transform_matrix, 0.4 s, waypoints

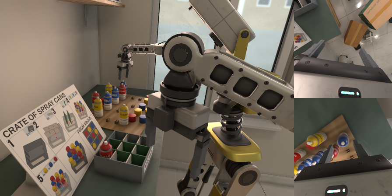R 445 -659 157, 10 -11 -99, -72 -69 0, 63. L 386 394 308, 0 0 -100, -57 82 0, 110. Base. Camera 496 709 566, -15 -91 -38, -99 14 6
right matrix: 0.687 -0.719 0.104 0.445 -0.710 -0.695 -0.113 -0.659 0.153 0.004 -0.988 0.157; gripper: 0.063
left matrix: -0.824 -0.566 0.001 0.386 -0.566 0.824 0.000 0.394 -0.001 -0.001 -1.000 0.308; gripper: 0.110
base: 0.000 0.000 0.000

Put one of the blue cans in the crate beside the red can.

right matrix: 0.686 -0.720 0.106 0.447 -0.713 -0.694 -0.102 -0.660 0.147 -0.006 -0.989 0.100
